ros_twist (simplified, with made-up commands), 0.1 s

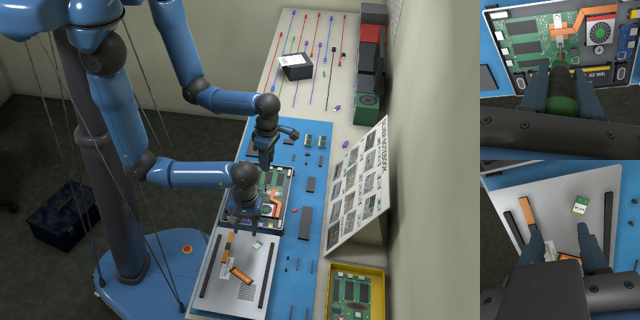R 436 -249 110, 0 0 -100, 100 -1 0, 44. L 458 -4 168, 0 0 -100, -30 -95 0, 30. Base. Camera 624 -1194 1259, -15 73 -67, 98 20 -1

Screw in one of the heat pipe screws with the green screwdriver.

right_twist: {linear: {x: 0.000, y: 0.000, z: 0.000}, angular: {x: 0.00, y: 0.00, z: 0.00}}
right_gripper: {position: 0.044}
left_twist: {linear: {x: -0.001, y: -0.001, z: 0.020}, angular: {x: 0.01, y: 0.01, z: 0.30}}
left_gripper: {position: 0.020}
cmd_vel: {linear: {x: 0.000, y: 0.000}, angular: {z: 0.00}}
